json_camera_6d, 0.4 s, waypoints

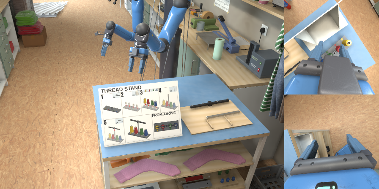R -310 -325 2119, -31 92 25, -19 -32 93, 94. L -36 -132 1467, -18 98 8, -85 -20 49, 56. Base. Camera 1836, 2 -84 -54
{"right": {"position": [-0.310, -0.325, 2.119], "rotation": [-0.934, -0.238, -0.268, -0.186, -0.316, 0.930], "gripper": 0.094}, "left": {"position": [-0.036, -0.132, 1.467], "rotation": [-0.496, -0.016, -0.868, -0.849, -0.199, 0.489], "gripper": 0.056}, "base": [0.000, 0.000, 0.000]}

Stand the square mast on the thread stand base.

{"right": {"position": [-0.309, -0.325, 2.119], "rotation": [-0.934, -0.238, -0.268, -0.186, -0.316, 0.930], "gripper": 0.094}, "left": {"position": [0.099, -0.130, 1.375], "rotation": [-0.705, 0.059, -0.707, -0.709, -0.066, 0.702], "gripper": 0.056}, "base": [0.000, 0.000, 0.000]}
